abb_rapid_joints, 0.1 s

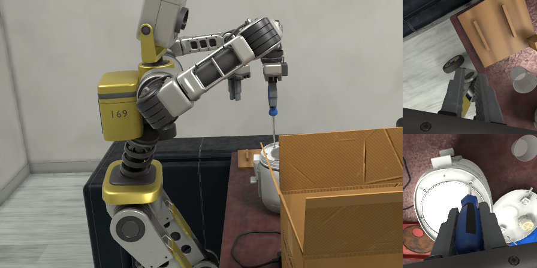R joints 122 4 -103 90 -58 83 84, 374 48 319, 0 -3 -100, 8 100 -3, 24. L joints 96 96 -87 127 96 -99 74, 290 391 243, -1 0 -100, 69 -73 0, 15. Torso joints 395. Base. Camera 128 -1618 817, 1 94 -33, 100 -4 -7
T_ROB_R: MoveAbsJ [121.6,4.1,-103.1,89.7,-58.1,83.0,84.0], vmax, fine, tool0;
T_ROB_R: g_MoveTo 23.9;
T_ROB_L: MoveAbsJ [96.4,96.2,-86.6,126.8,95.6,-98.6,74.5], vmax, fine, tool0;
T_ROB_L: g_MoveTo 14.5;
Set_torso [394.8];
Set_base [0.0,0.0,0.0];

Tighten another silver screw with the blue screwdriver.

T_ROB_R: MoveAbsJ [124.7,2.8,-108.0,89.1,-53.4,79.1,108.5], vmax, fine, tool0;
T_ROB_R: g_MoveTo 0.0;
T_ROB_L: MoveAbsJ [96.4,96.2,-86.7,126.7,95.6,-98.5,74.4], vmax, fine, tool0;
